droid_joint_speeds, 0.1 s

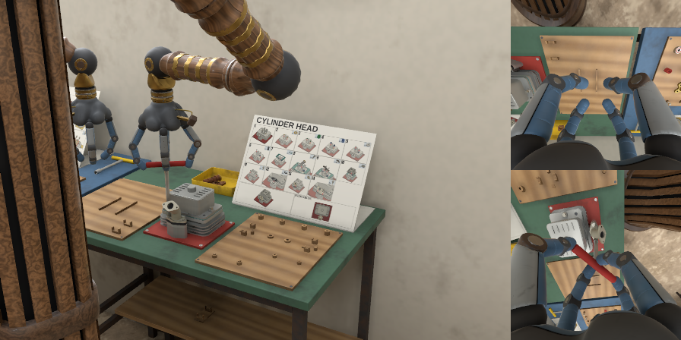R joints -6 51 -92 91 51 -89 -48, 397 254 217, 0 0 -100, -83 56 0, 103, tips 0 -61 178, 15 0 178, 0 61 178, -13 0 178. L joints 102 82 -137 121 54 -56 9, 308 525 189, 0 0 -100, -91 42 0, 46, tips 0 33 179, 33 0 179, 0 -33 179, -33 0 179. Torso joints 663. Base. Camera -441 -1088 807, 61 70 -36, 75 -66 0

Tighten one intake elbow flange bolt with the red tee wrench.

[0.02, -0.03, -0.03, -0.02, -0.03, 0.03, -0.02, 0.55, 0.000, 0.000, 0.000, 0.000, 0.000, 0.000, 0.000, 0.000, 0.000, 0.000, 0.000, 0.000, 0.00, 0.00, 0.00, 0.00, 0.00, 0.00, 0.00, 0.76, 0.000, 0.000, 0.000, 0.000, 0.000, 0.000, 0.000, 0.000, 0.000, 0.000, 0.000, 0.000, 0.000, 0.000, 0.000, 0.00]
